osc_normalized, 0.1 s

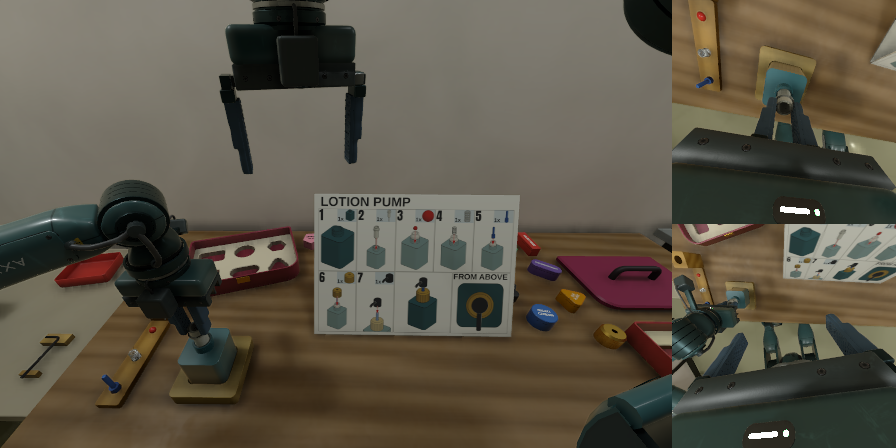R 412 -60 402, 0 0 -100, 0 -100 0, 110. L 416 128 144, 0 -1 -100, -26 -96 1, 22. Base. Head -15 34. Camera 115 -23 511, 80 -21 -57, -26 -97 0

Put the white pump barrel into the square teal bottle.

[0.000, 0.000, 0.000, 0.000, 0.000, 0.000, -1.00, 0.004, -0.002, -0.036, 0.000, 0.000, 0.000, 0.67, 0.000, 0.000, 0.000, 0.000, 0.000]
